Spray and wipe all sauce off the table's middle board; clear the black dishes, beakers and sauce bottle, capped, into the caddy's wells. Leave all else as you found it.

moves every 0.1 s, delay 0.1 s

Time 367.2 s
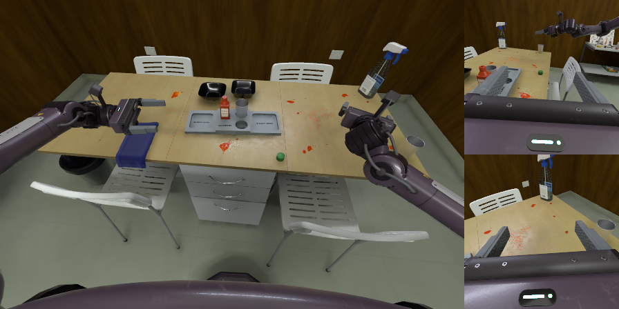C553 R606599366551529581584500446110e625583244 L446599362600500501501500400110e387567277

B504517498
B503511498
hold
hold
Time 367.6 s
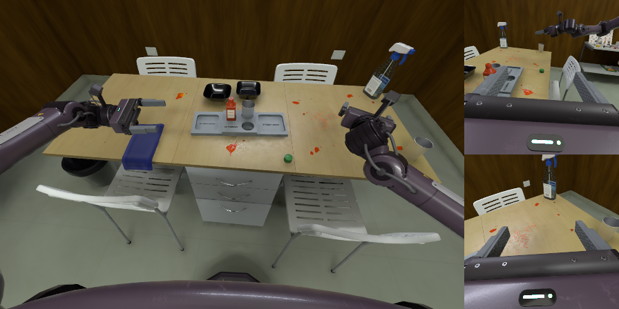C553 R607599366552529581584500446110e624583244 L446599362600500501501500400110e386568278

hold
hold
hold
hold
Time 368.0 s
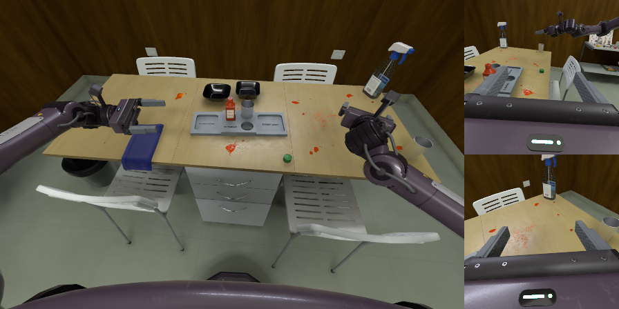C553 R606599366551529581584500446110e623583245 L446599362600500501501500400110e385568278

hold
hold
hold
B504501500
B510502499
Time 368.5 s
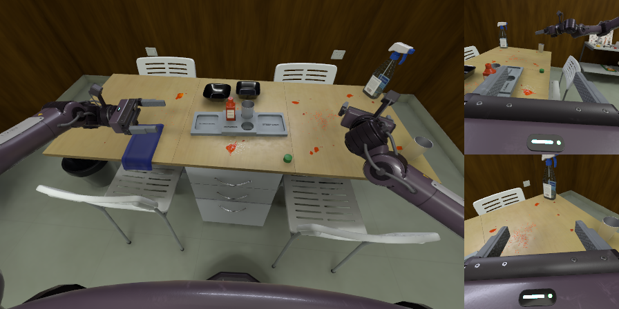C553 R606599366551529581584500446110e623583245 L446599362600500501501500400110e385568278

B518504498
B526506498
B534508498
B539509497
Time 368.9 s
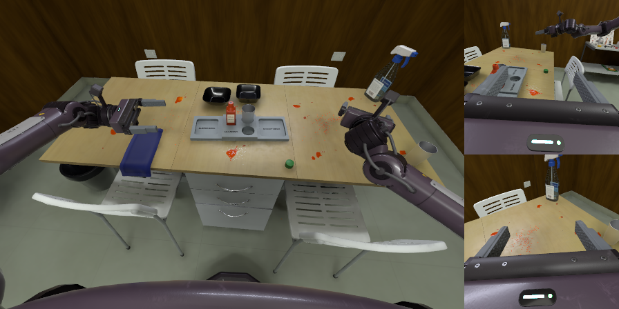C552 R606599367551529581584500446110e623583244 L446599363600500501501500400110e386568277

B543510496
B546510496
B548511496
B549511496
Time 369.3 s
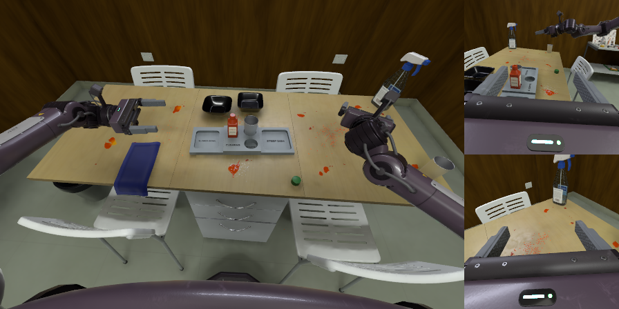C553 R606599367551529581584500446110e624583242 L446599363600500501501500400110e386568276

B549511496
B547511496
B544510496
B540509497
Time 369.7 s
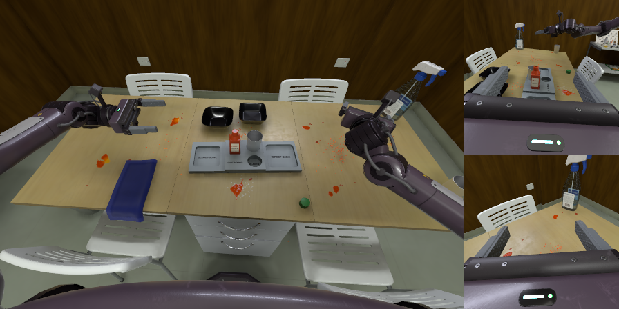C553 R606599366551529581584500446110e624583242 L446599362600500501501500400110e386567275

B534508497
B527506498
B520504498
B513503499
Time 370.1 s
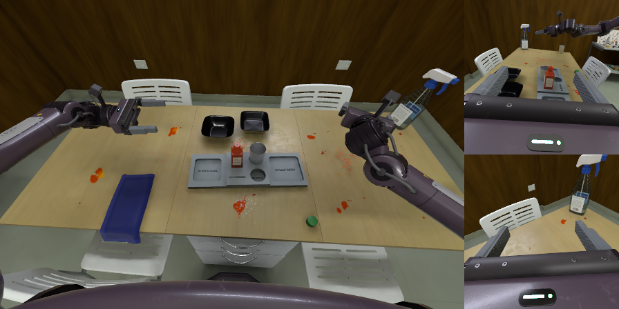C553 R606599366551529581584500446110e624583242 L446599362600500501501500400110e386567276

hold
hold
hold
hold
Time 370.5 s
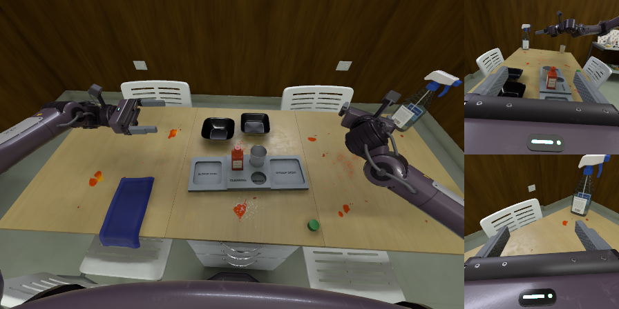C553 R606598366551529581584500446110e624583244 L446599362600500501501500400110e385567278

hold
hold
hold
hold
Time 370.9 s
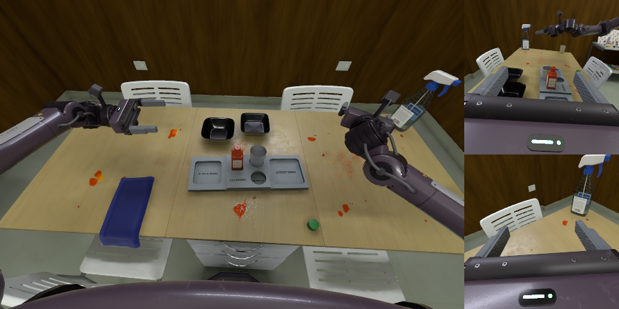C553 R606599366551529581584500446110e623583244 L446599362600500501501500400110e385568278

hold
hold
L496505492500498502500
L491511485500496504500
